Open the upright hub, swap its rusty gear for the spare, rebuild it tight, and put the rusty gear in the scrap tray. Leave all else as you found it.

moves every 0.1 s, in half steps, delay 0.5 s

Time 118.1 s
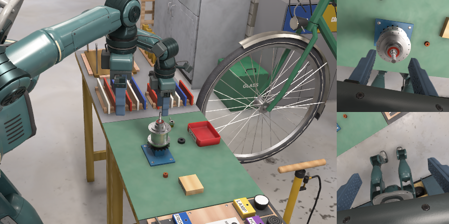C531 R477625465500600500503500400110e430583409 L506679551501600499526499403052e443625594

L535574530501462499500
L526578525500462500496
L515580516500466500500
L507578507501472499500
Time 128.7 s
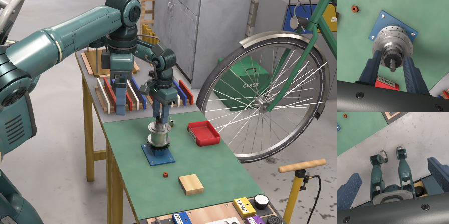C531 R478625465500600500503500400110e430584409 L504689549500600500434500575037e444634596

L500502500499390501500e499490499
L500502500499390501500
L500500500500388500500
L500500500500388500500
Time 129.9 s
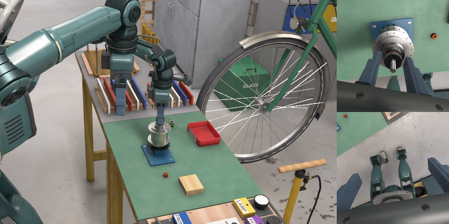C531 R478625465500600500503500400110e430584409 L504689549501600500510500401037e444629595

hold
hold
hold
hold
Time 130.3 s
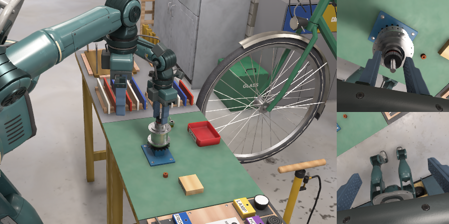C531 R478625465500600500503500400110e430584409 L504689549500600499557499418037e444628594

hold
L500500500500548500500
L500500500501594499500
L500500500501608499500
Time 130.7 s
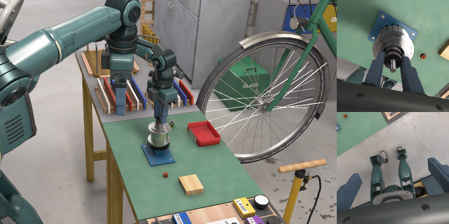C531 R478625465500600500503500400110e430584409 L504689549500600499557499418027e444628594

L500500500500610500500
L500500500500612500500e499502501
L500500500501610499500
L500502500501610499500
L500502500500612500500
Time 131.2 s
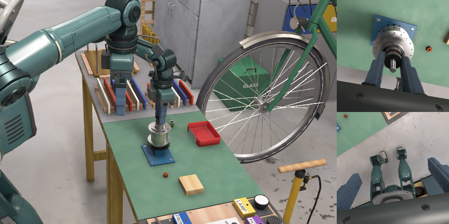C531 R478625465500600500503500400110e430584409 L504689549500600499525499403027e444629595

L500502500500612500500
L500502500501612499500
L500502500501610499500e497500503
L500502500500610500500
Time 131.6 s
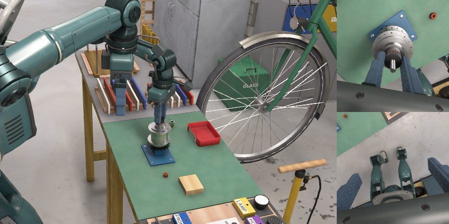C531 R478625465500600500503500400110e430584409 L504689549500600500446500416027e444630595

L500502500500610500500
L500502500499612499500
L500502500500612500500
L500502500500612500500
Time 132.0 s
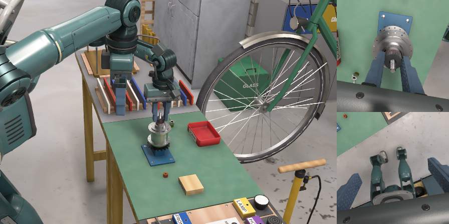C531 R477625465500600500503500400110e430584409 L504689549500600500401500484027e444633595

L500502500499612499500e497500503
L500502500500612500500
L500502500500610500500
L501502499500604500510
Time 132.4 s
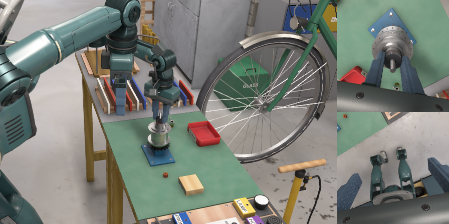C531 R477625465500600500503500400110e430584409 L504689549500600500422500563027e444634595

L501502499500564500500
L500500500500522500500
hold
L500498500500492500500
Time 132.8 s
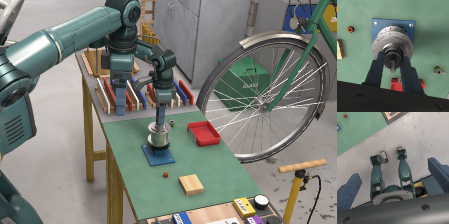C531 R477625465500600500503500400110e430584409 L504689549500600500495500600027e444635596

L500500500500456500500
L500500500500418500500
L500500500500400500500e500492500
L500500500500396500500
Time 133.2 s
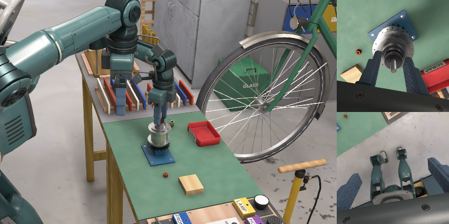C531 R478625465500600500503500400110e430584409 L504689549500600500543500590037e445636596

L500500500500396500500
L500502500500396500500
L500500500499394499500e497490500
L500500500499394499500
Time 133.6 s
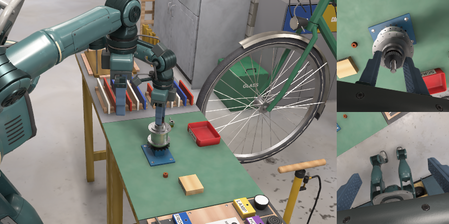C531 R478625465500600500503500400110e430584409 L504689549500600500513500599037e445636596

L500498500499396501500
L500500500499398501500
L500502500500396500500
L500500500500396500500e499488499
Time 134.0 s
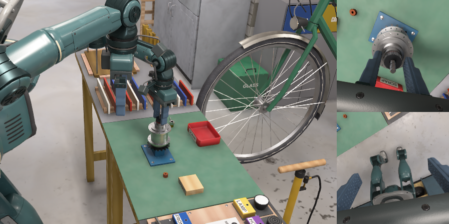C531 R478625465500600500503500400110e430583409 L504689549500600500439500579037e445635596

L500500500500398500500
L500500500500396500500
L500500500499396501500
L500500500500396500500
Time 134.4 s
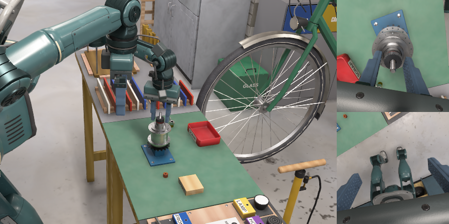C531 R478625465500600500503500400110e430584409 L504689549500600499401500513037e444633595

L500500500500394500500e500490497
L500500500500396500500
L500498500500396500500
L500500500500396500500
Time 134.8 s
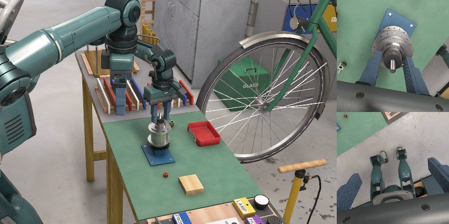C531 R477625465500600500503500400110e430584409 L504689549501600500421500439037e444632595

L500500500500396500500e499486496
L500500500499396501500
L500500500499398501500
L500500500500404500500
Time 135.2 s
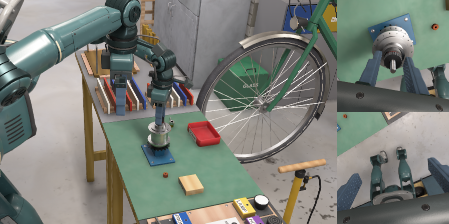C531 R478625465500600500503500400110e430584409 L504689549501600500488500401037e444630595

L500500500500438500500
hold
L500500500500496500500
L500500500500500500480
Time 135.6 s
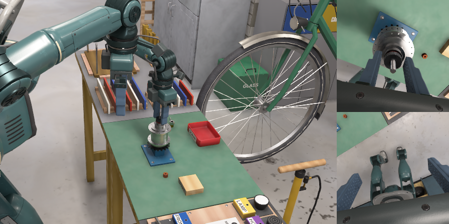C531 R478625465500600500503500400110e430584409 L504689549500600500561499421037e444628594

hold
hold
hold
hold
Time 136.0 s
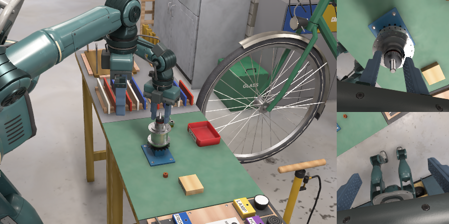C531 R477625465500600500503500400110e430584409 L504689549500600499590499457037e444627594

hold
L500500500500544500500
L500500500500588500500
L500500500501602499500e501504501
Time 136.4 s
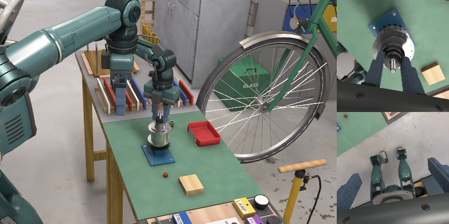C531 R477625465500600500503500400110e430584409 L504689549500600499590499457027e444627594

L500500500501602499500
L500500500500604500500
L500500500500604500500
L500500500500606500500
L500500500500604500500
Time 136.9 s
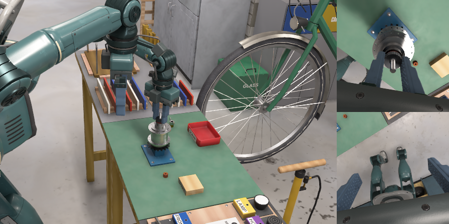C531 R478625465500600500503500400110e430584409 L504689549500600499572499430027e444628594

L500500500500604500500e500502500
L501500499500604500500
L501500499501604499500
L501500499499604499500
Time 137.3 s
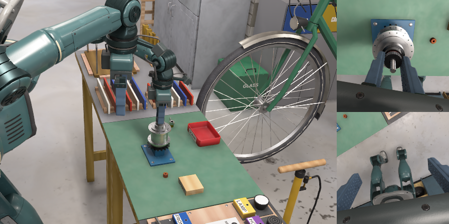C531 R478625465500600500503500400110e430583409 L504689549500600500502500400027e444630595

L500500500499604499500
L500500500499604499500e497500503
L501500499500604500500
L500500497501604499500
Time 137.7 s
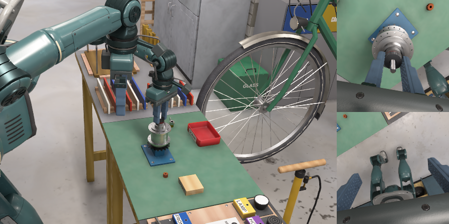C531 R478625465500600500503500400110e430584409 L504689549500600500431500428027e444631595

L500500497499604499500
L499500499500604500500
L499500499500604500500
L499500499499606499500
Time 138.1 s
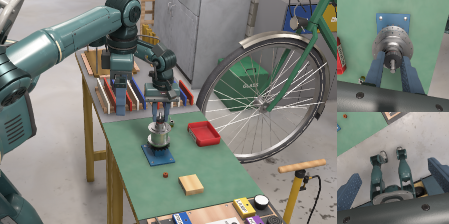C531 R478625465500600500503500400110e430584409 L504689549500600499400500498027e444633595

L499500499500606500500e499500501
L499500499500604500500
L499500499500604500500
L499500499500596500510
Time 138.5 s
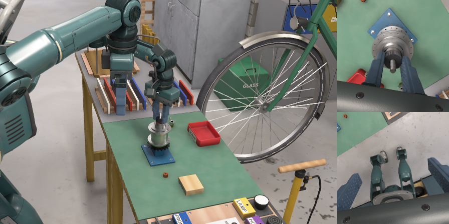C531 R478625465500600500503500400110e430584409 L504689549500600500427500569027e445634595

L499500499500560500500
L500500500500522500500
hold
L500502500500492500500
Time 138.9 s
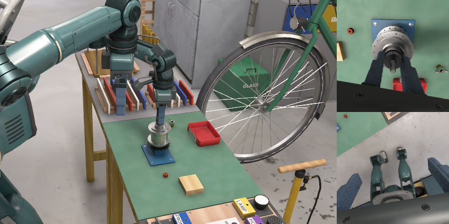C531 R478625465500600500503500400110e430584409 L504689549500600500498500600027e445635596

L500500500500456500500
L500500500500418500500e499490499
L500500500500400500500
L500500500500396500500
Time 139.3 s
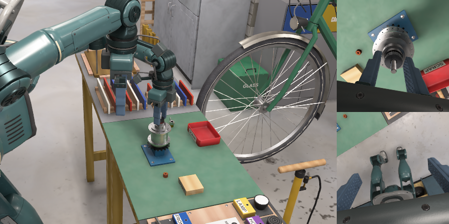C531 R477625465500600500503500400110e430584409 L504689549500600500543500590037e445636596

L500500500499394501500
L500500500499394501500
L500500500500396500500
L500498500500398500500e496486501
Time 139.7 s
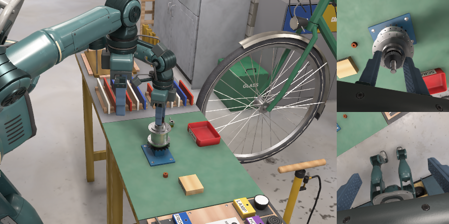C531 R478625465500600500503500400110e430584409 L504689549500600500513500599037e445636596

L500498500500396500500
L500500500500394500500
L500502500500394500500
L500500500500396500500
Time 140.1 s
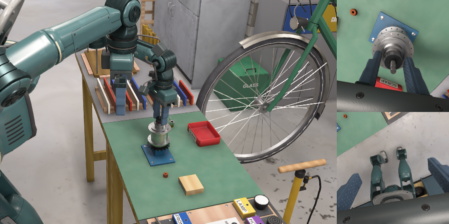C531 R478625465500600500503500400110e430584409 L504689549500600499438500579037e445635596

L500498500500396500500
L500498500500396500500
L500500500500396500500e499488499
L500500500500396500500
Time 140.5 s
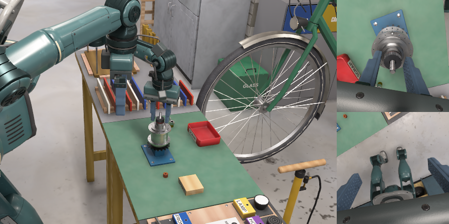C531 R477625465500600500503500400110e430584409 L504689549500600500401500513037e444633595

L500500500500398500500
L500500500500396500500
L500500500500396500500
L500500500500396500500e499490499
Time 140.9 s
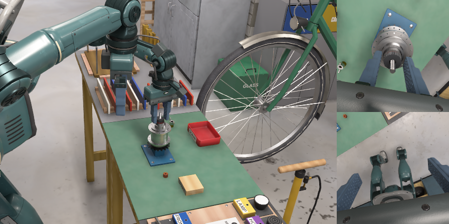C531 R477625465500600500503500400110e430584409 L504689549500600500421500439037e444632595

L500500500500396500500
L500500500500396500500
L500500500500396500500e497488497
L500500500500402500500
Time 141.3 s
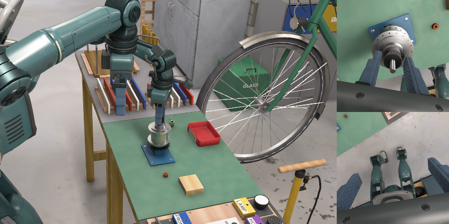C531 R478625465500600500503500400110e430583409 L504689549500600500487500401037e444630595

L500498500500440500500
L501498501500478500500
hold
L500502500500500500480
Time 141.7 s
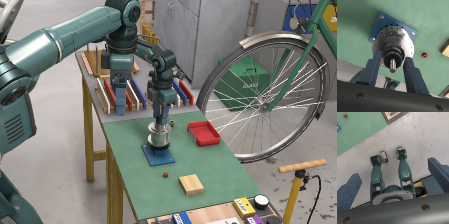C531 R477625465500600500503500400110e430583409 L504689549500600500561500421037e444629595

hold
hold
hold
hold
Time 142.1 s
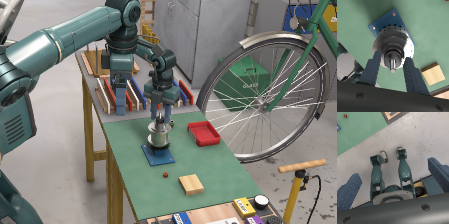C531 R478625465500600500503500400110e430584409 L504689549500600500590500457037e444627594

hold
L500500500500544500500
L500500500500588500500
L500500500500604500500
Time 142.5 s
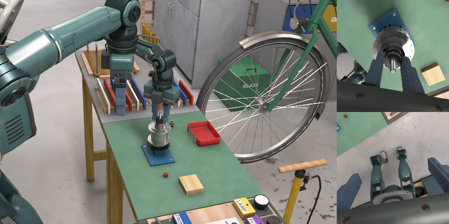C531 R477625465500600500503500400110e430584409 L504689549500600500590500457027e444627594

L500500500500604500500e500506503
L500500500500604500500
L500500500500604500500
L500500500500604500500
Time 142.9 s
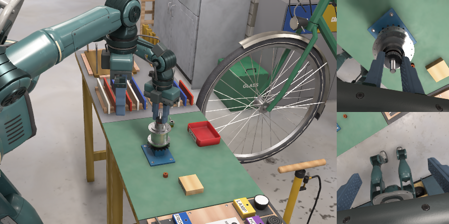C531 R478625465500600500503500400110e430584409 L504689549500600500578500438027e444628594

L500500500500604500500e500502500
L500500500500606500500
L500500500500606500500
L500500500500604500500
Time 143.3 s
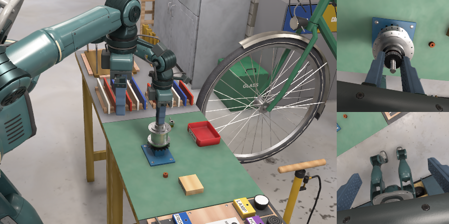C531 R477625465500600500503500400110e430583409 L504689549500600500512500401027e444629595

L500500500500604500500
L500500500500604500500
L500500500500604500500e500502500
L500500500500604500500
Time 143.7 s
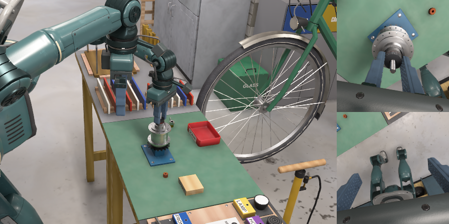C531 R478625465500600500503500400110e430584409 L504689549500600500438500421027e444631595

L500500500500604500500
L500500500499604499500
L500500500499606499500
L500500500500604500500e500500500
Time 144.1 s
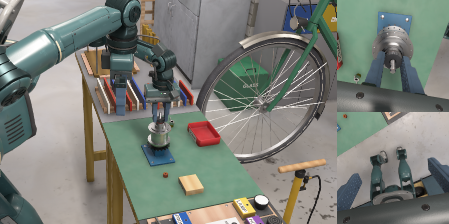C531 R478625465500600500503500400110e430584409 L504689549500600500402500479027e444633595

L499500499501604499500
L499500499499604499500
L499500499500604500500
L500500500500604500500
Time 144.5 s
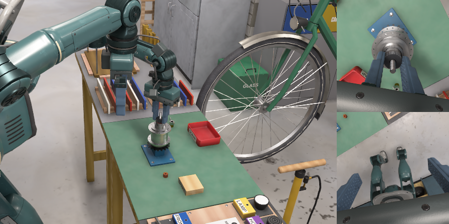C531 R478625465500600500503500400110e430584409 L504689549500600500421500562027e444634596

L500500500500598500500
L501500499500562500500
L500500500500524500500
hold
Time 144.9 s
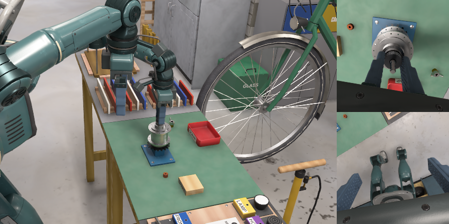C531 R478625465500600500503500400110e430584409 L504689549500600500487500599027e444635596

hold
L499500499500502500516
hold
L500500500
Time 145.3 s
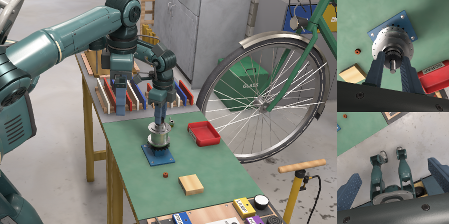C531 R478625465500600500503500400110e430584409 L504689549500600500542500591026e445637596

hold
L500498500
L500486500e499486499
L500470500
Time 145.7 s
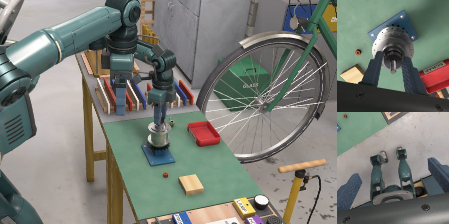C531 R478625465500600500503500400110e430584409 L503689549500600500543500590037e445637596

L501450501500498500500
L503442506500494500500
L507456521500482500500
L511480537500470500500
L513498546500464500500
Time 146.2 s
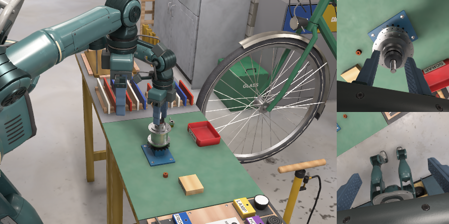C531 R478625465500600500503500400110e430584409 L503688549500600500543500590042e445636596

L513506546500462500500
L513508546500462500500
L513508546500462500500
L513510546500464500500
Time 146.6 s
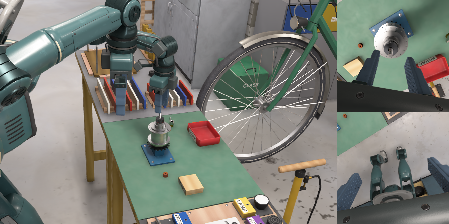C531 R477625465500600500503500400110e430584409 L504678551500600500537500593042e444631595

L513510546500462500500
L513508546500462500500
L513508546500462500500
L513508546500462500500
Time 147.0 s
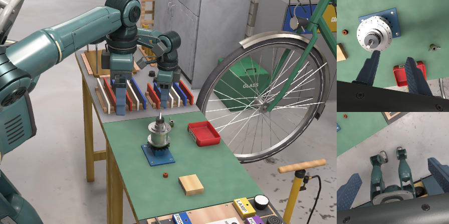C531 R478625465500600500503500400110e430584409 L507678561500600499510501600042e442632598

L512510544501464499500
L512512541501464499500
L512514538500462500500e500500500
L511516534500462500500
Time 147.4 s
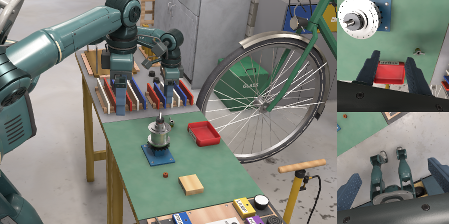C531 R478625465500600500503500400110e430584409 L510680571500600499481501598042e441633600

L509518533500464500500
L509522530500464500500
L509524527500462500500
L507528524500462500500
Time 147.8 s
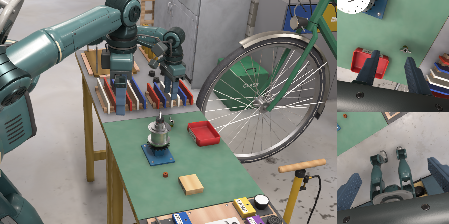C531 R477625465500600500503500400110e430584409 L512682581501600500454501589042e440635601

L505530523500462500500
L505530520500464500500
L504534516500464500497
L504536513501462499497
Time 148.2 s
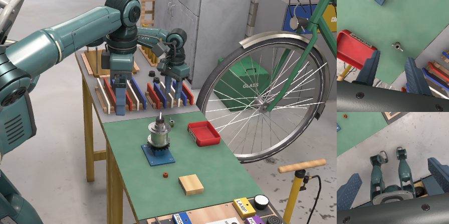C531 R477625465500600500503500400110e430584409 L515686588500600499431501572042e440636600

L503538511500462500500
L501542507500464500500
L503544503500464500500
L501546501500464500500
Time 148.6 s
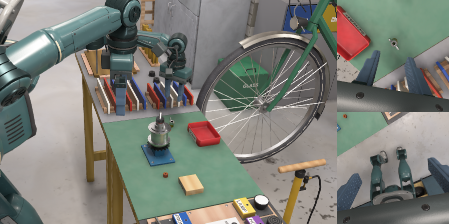C531 R477625465500600500503500400110e430584409 L516693593500600499413501549042e441639600

L500550503500466500500
L500546500500478500500
L500536500500490500500
L500518500
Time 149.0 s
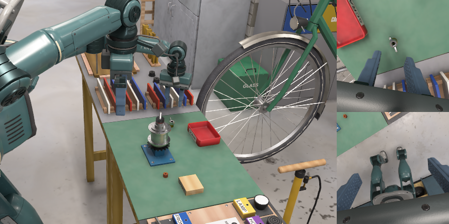C531 R477625465500600500503500400110e430584409 L517701595500600499403500523039e442642600

L500506500500498500500
L500498500
hold
L500500500
